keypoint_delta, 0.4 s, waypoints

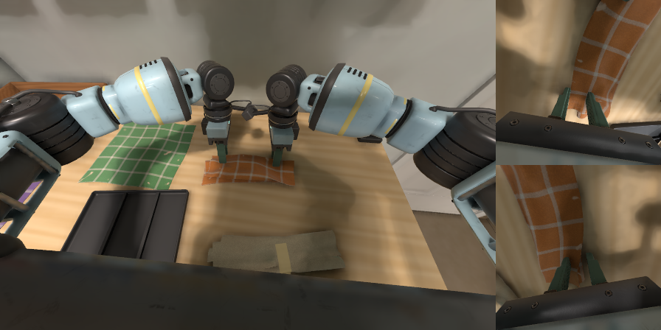R 82 414 315, 0 99 -17, 1 17 99, 30. L -73 412 325, 0 97 -24, -1 -24 -97, 30. Base. Head 5 55. Camera 430, 0 82 57, 100 0 0

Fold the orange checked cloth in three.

R500501495500501503500499494 L500500485500501504500499496 B500500500
